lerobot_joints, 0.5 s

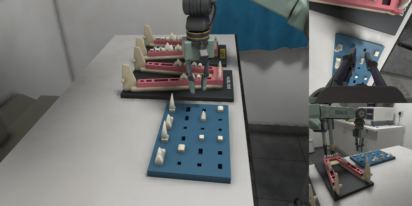R joints 40 109 -83 117 -70 88 -25, 617 152 108, 0 -1 -100, -98 -22 0, 24. Torso joints 618. Camera 599 960 538, 16 -84 -52, -99 -15 -7
{"j1.pos": 40.1, "j2.pos": 108.7, "j3.pos": -82.9, "j4.pos": 116.9, "j5.pos": -70.1, "j6.pos": 88.0, "j7.pos": -25.2, "grip.pos": 20, "t1.pos": 617.8}

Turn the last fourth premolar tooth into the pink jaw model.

{"j1.pos": 31.3, "j2.pos": 107.2, "j3.pos": -87.5, "j4.pos": 117.3, "j5.pos": -73.3, "j6.pos": 84.2, "j7.pos": -2.1, "grip.pos": 20, "t1.pos": 617.6}
